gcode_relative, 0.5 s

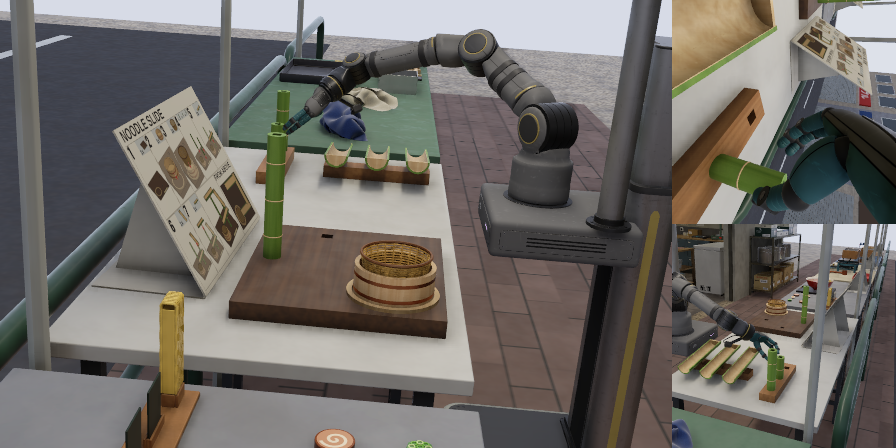R 631 -208 115, 69 -14 -71, 21 98 0, 48, tips 13 9 104, 17 69 106, 4 70 105. Base. Camera 399 1877 582, 5 -95 -32, -100 -7 6

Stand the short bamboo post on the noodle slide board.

G91 G1 X28.5 Y-6.0 Z-10.7 A0.1 B-0.5 C0.0 S48.3
